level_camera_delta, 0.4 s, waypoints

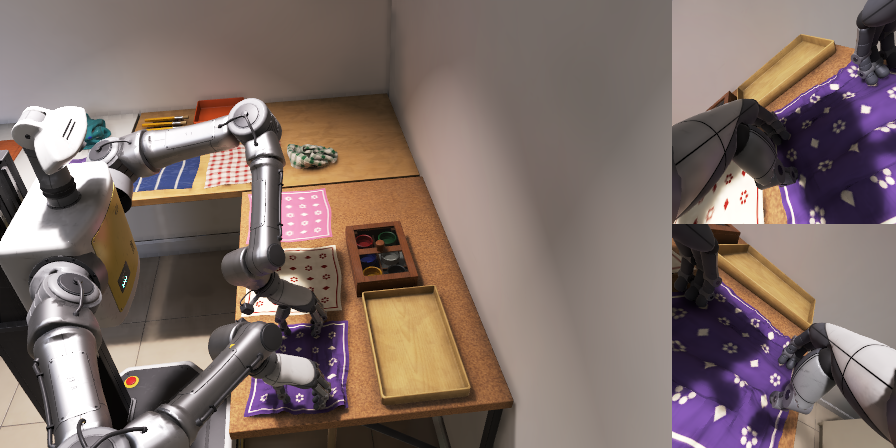R -111 1004 673, 0 100 0, 100 0 8, 45, tips 14 20 134, 24 81 135, 6 82 135, -11 83 132. L -122 1005 851, -1 100 0, -100 -1 -8, 46, tips 14 -20 134, 24 -82 135, 6 -82 135, -11 -82 132. Base. Camera 1805, -2 63 78, 100 4 0

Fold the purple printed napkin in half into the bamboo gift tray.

R500503500500500500500t500500500i500500500m500499500r500500500 L500503500500500498501t500500501i501500500m500500500r500500500 B500500500
